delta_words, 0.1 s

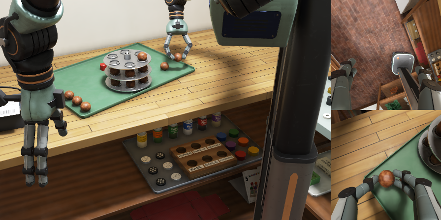R 48 687 1543, 4 89 -46, -100 0 -9, 29, tips 0 -24 145, 12 23 146, -12 23 146. L -219 466 609, 0 100 0, 9 0 100, 126, tips 0 75 145, 12 -74 147, -12 -74 147. Base. Camera 1620, 0 52 85, 100 1 0

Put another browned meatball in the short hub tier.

R left 46 up 40 near 19 tipaway 0 close 15t500506498i500496499m500496499 L left 1 near 1 tipaway 0 B500500500
